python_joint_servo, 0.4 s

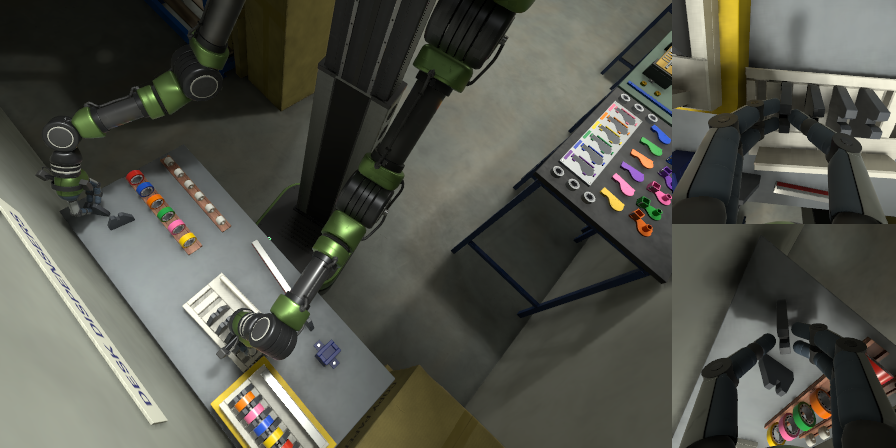R joints 30 21 61 37 -61 114, 585 -441 903, 0 0 -100, -91 -41 0, 18, tips 0 -18 145, 12 17 146, -12 17 146. L joints -1 31 48 40 -82 68, 653 142 916, 15 -1 -99, -20 -98 -2, 7, tips 0 13 145, 12 -11 146, -12 -10 146. Torso joints 806. Base. Camera 740 271 1916, -45 -10 -89, -51 84 17
right.servo_j([0.518, 0.365, 1.071, 0.638, -1.069, 1.993])
right.gripper.move(0.018)
right.move_thumb(0.000, -0.018, 0.145)
right.move_index(0.012, 0.017, 0.146)
right.move_middle(-0.012, 0.017, 0.146)
left.servo_j([-0.010, 0.533, 0.838, 0.704, -1.424, 1.191])
left.gripper.move(0.007)
left.move_thumb(0.000, 0.013, 0.145)
left.move_index(0.012, -0.011, 0.146)
left.move_middle(-0.012, -0.010, 0.146)
torso.move(0.806)
base.move(0.000, 0.000, 0.000)

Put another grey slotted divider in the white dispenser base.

right.servo_j([0.518, 0.365, 1.067, 0.639, -1.065, 1.990])
right.gripper.move(0.013)
right.move_thumb(0.000, -0.014, 0.145)
right.move_index(0.012, 0.013, 0.146)
right.move_middle(-0.012, 0.013, 0.146)
left.servo_j([-0.010, 0.529, 0.843, 0.705, -1.423, 1.190])
left.gripper.move(0.000)
left.move_thumb(0.000, 0.008, 0.143)
left.move_index(0.012, -0.006, 0.144)
left.move_middle(-0.012, -0.005, 0.145)
